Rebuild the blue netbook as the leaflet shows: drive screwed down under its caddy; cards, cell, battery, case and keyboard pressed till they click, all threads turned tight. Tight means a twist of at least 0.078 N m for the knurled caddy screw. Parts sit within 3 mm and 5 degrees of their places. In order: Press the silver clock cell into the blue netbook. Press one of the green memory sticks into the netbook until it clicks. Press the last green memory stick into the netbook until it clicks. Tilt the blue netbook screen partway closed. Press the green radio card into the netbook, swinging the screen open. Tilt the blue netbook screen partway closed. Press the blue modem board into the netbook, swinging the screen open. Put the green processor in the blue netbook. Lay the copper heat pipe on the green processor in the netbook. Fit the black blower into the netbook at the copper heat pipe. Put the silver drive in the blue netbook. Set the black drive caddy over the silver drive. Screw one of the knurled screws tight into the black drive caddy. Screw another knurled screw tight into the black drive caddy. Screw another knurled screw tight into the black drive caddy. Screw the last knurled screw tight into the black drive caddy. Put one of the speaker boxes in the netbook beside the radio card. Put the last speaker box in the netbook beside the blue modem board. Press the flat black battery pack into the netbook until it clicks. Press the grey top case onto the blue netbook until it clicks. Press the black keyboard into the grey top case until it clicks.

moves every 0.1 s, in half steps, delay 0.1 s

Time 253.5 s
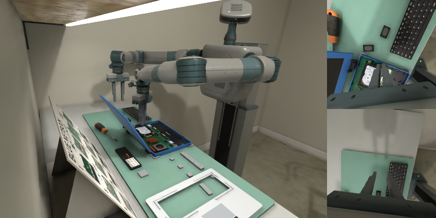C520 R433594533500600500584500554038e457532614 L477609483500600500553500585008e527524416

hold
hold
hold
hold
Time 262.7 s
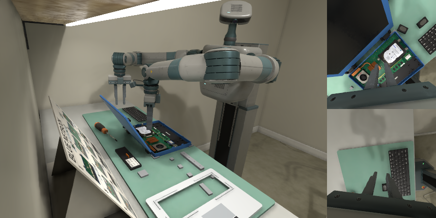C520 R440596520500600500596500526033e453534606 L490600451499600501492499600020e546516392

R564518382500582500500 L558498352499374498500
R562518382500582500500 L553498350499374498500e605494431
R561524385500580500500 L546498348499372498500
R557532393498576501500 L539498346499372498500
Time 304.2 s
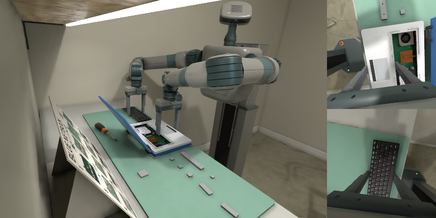C520 R461612529500600500582500557089e458544614 L511609463499600499417499444097e548520390

hold
hold
hold
R501476497 L502498499502500499510
R504456492 L502496499502500499506
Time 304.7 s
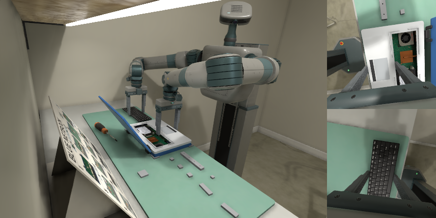C520 R462612529500600500582500557089e458544613 L511609463499600499417499444097e548520390

R514440463 L502480499
R530440430 L504462494
R543454394e455496374 L515450471
R552470371 L530450441
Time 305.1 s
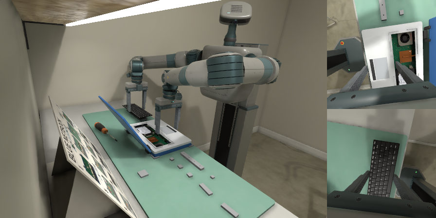C520 R464603522500600500582500557089e453542602 L511605463500600500417500444103e550517389

R556486359500502500500 L544456408e586466438
R559492356 L555460387e613470424
R559496356 L561464374
R557498357 L564468371
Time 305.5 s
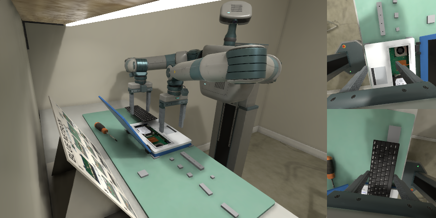C520 R472600501500600501582500557089e448543581 L516599450499600500417500444103e562512380

R557498357 L564472369
R557500357 L562472370
R557504357 L564472369e640494459
R554510364 L564472369e639496468
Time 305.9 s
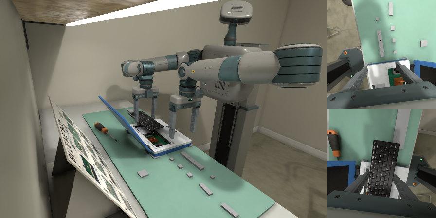C520 R482600476500600501583500556089e449545552 L527593427499600500417500444103e587511368

R543518389498502501500 L562472370e636500475
R531524421 L558472377e624504484
R517520458 L549476400
L537482425
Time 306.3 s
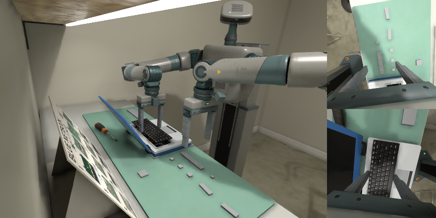C520 R490603455500600501583500556089e455547531 L538589404499600501417500444103e612510363

L521488458
L509492482
hold
hold
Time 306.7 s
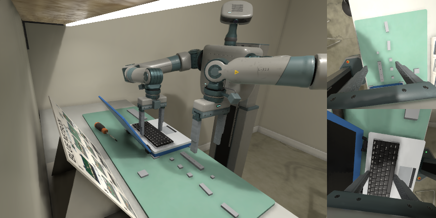C520 R491605453500600500583500556089e456548529 L543587394499600501417500444103e622511363

hold
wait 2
L499498504
R499498504 L498498507
hold
